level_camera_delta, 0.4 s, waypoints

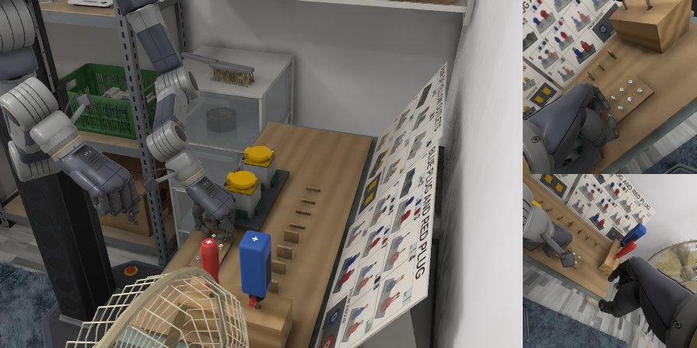R -269 548 704, 0 100 0, 94 0 -33, 26, tips 15 18 124, 15 75 125, 6 43 74, -10 41 66, -21 39 60. L -112 719 829, 0 100 0, -88 0 48, 8, tips 17 -30 106, 18 -63 107, 7 -43 74, -10 -40 66, -22 -39 60. Base. Camera 743, -1 55 83, 100 1 0

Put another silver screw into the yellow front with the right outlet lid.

R500500500500500500501t500500500i500500500m500500500r500500500l500500500 L499489501500500500499t500501499i500500500m500500500r500500500l500500499 B500500500
